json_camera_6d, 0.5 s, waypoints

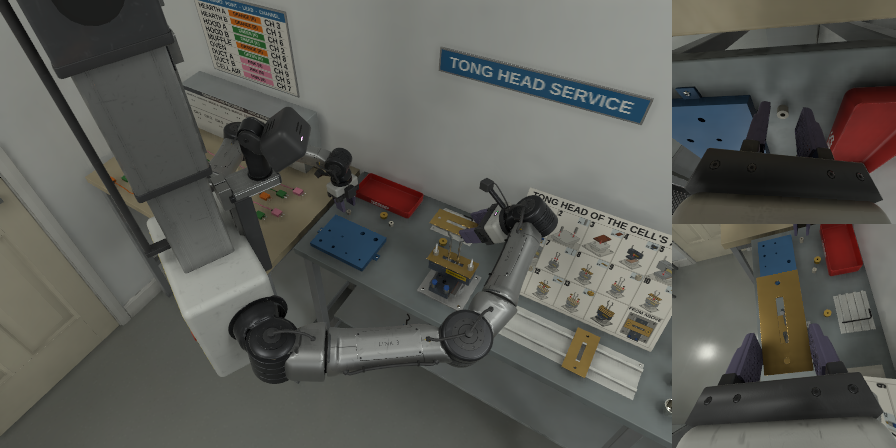R 342 8 1218, -57 14 81, 57 -64 51, 58. L 33 -68 1645, 14 71 69, 76 -53 38, 34. Base. Camera 1215, -8 -67 -74
{"right": {"position": [0.342, 0.008, 1.218], "rotation": [-0.593, -0.752, -0.287, 0.568, -0.643, 0.513], "gripper": 0.058}, "left": {"position": [0.033, -0.068, 1.645], "rotation": [-0.635, -0.467, 0.616, 0.759, -0.525, 0.385], "gripper": 0.034}, "base": [0.000, 0.000, 0.000]}

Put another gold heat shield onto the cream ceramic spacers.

{"right": {"position": [0.349, 0.063, 1.277], "rotation": [-0.593, -0.755, -0.281, 0.569, -0.639, 0.517], "gripper": 0.048}, "left": {"position": [0.033, -0.068, 1.646], "rotation": [-0.635, -0.467, 0.616, 0.759, -0.525, 0.385], "gripper": 0.034}, "base": [0.000, 0.000, 0.000]}
